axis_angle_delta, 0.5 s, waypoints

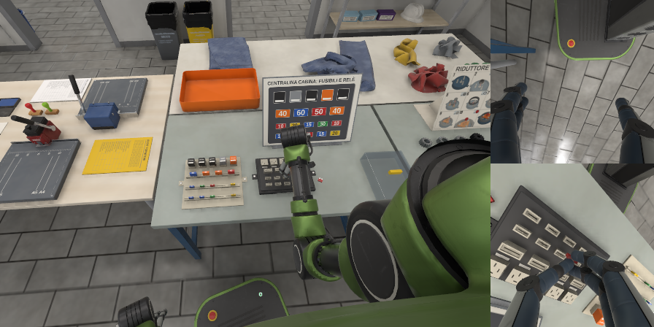R 479 -346 883, -10 20 -97, -44 87 22, 0, tips 0 -6 144, 12 7 146, -12 0 144. L 129 253 720, 4 2 -100, -99 11 -4, 126, tips 0 75 145, 12 -74 147, -12 -74 147. Base. Head -21 56. Camera 98 -25 1655, 52 -20 -83, -35 -94 0

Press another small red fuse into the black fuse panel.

right position: -1.0 -8.4 -1.8; rotation: -0.57 0.76 -0.32 0.8; gripper: 0.1; thumb: 0.0 1.1 -0.6; index: 0.0 -1.4 -0.7; middle: 0.0 -0.6 -0.3
left position: 0.0 0.0 0.0
head: -0.1 0.0
